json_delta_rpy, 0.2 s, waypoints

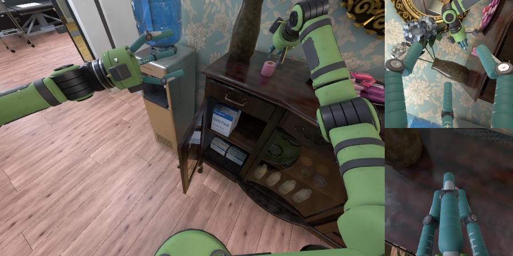R 738 -379 1157, 72 -23 -66, 5 -92 38, 25. L 490 15 1254, 24 -96 15, -71 -28 -65, 80. Camera 128 -5 1406, 65 -4 -76, -6 -100 0

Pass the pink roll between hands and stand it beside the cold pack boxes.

{"right": {"position": {"x": 5.9, "y": -1.9, "z": -6.5}}, "left": {"position": {"x": 2.2, "y": -5.7, "z": -1.5}, "rotation": {"roll": 0.0, "pitch": 0.5, "yaw": 0.5}}}
